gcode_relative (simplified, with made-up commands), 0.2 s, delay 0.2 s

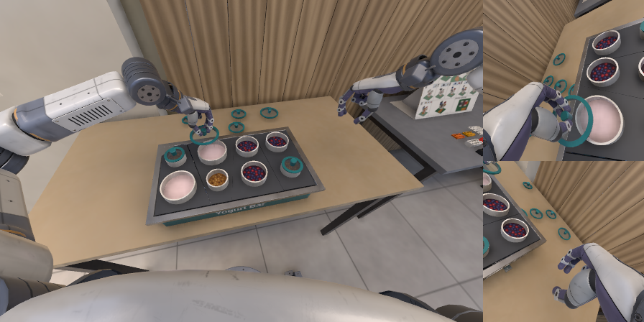R 559 -301 237, 0 1 -100, 82 58 1, 33, tips 15 23 124, 23 71 125, 6 71 125, -10 40 66, -21 39 59. L 532 159 177, 0 0 -100, -82 57 0, 10, tips 15 -35 123, 24 -61 125, 6 -60 124, -10 -43 56, -22 -42 51. Base. Camera 126 5 533, 62 4 -78, 6 -100 0

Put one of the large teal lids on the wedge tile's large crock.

T2 G91 G1 X-6.4 Y-5.8 Z-4.9 A0.0 B0.0 C0.0 S0.0
